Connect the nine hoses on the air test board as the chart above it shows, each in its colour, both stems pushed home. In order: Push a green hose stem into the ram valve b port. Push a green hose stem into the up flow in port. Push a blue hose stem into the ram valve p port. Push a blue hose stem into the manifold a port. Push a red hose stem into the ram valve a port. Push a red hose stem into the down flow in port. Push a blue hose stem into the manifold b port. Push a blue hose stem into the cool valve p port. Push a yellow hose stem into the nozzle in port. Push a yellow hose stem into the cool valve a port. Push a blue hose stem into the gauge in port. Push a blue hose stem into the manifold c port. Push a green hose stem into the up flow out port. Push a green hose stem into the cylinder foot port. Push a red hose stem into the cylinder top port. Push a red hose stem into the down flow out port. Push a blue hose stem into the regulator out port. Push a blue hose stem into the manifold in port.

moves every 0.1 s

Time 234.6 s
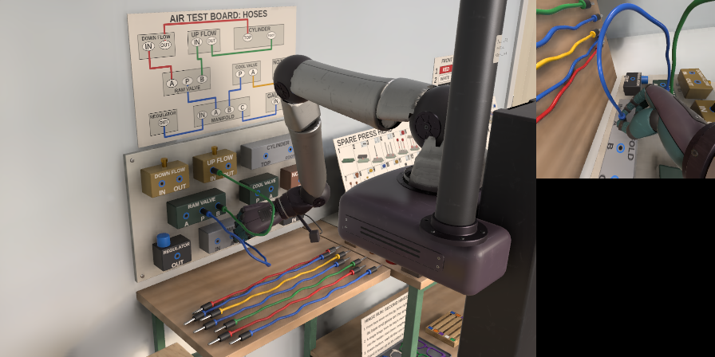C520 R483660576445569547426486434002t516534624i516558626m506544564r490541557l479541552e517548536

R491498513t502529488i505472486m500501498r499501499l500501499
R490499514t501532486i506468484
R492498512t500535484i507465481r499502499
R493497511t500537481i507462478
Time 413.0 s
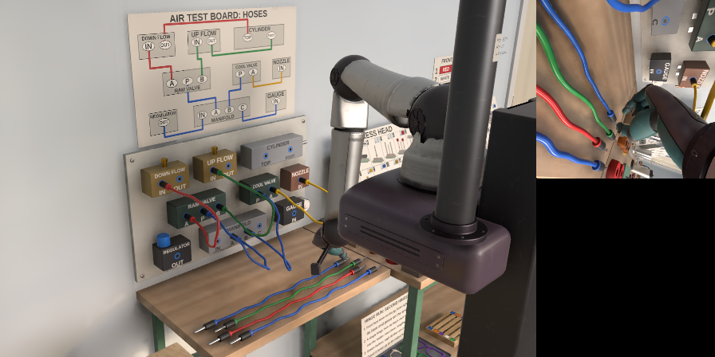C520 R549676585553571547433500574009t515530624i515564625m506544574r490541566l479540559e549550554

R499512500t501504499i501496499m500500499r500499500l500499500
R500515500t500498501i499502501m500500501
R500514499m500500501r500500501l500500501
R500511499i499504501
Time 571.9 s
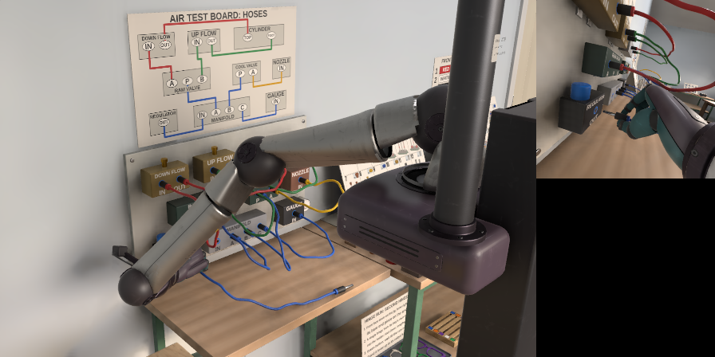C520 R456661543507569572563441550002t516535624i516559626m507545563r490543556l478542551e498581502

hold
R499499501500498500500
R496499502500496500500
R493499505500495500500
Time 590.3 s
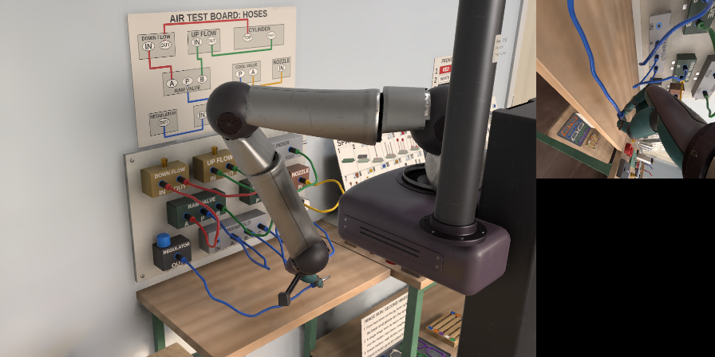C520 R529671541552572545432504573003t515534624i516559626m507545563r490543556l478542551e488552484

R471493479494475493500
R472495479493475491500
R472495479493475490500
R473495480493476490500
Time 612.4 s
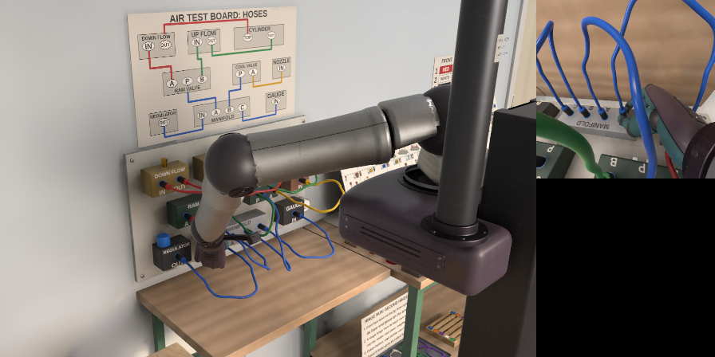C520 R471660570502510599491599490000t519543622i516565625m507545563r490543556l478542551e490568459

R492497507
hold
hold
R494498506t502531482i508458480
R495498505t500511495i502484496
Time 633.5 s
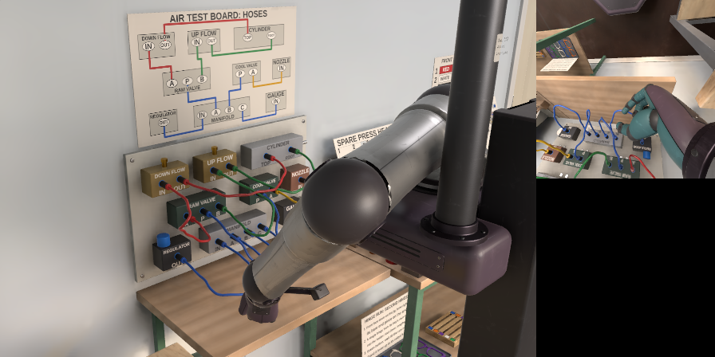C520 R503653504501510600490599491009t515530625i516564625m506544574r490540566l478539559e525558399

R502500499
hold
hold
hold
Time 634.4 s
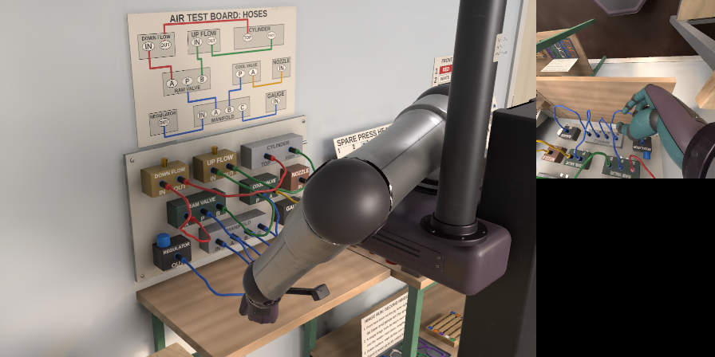C520 R503653504502510600490599491009t515530625i516564625m506544574r490540566l478539559e526558398

done
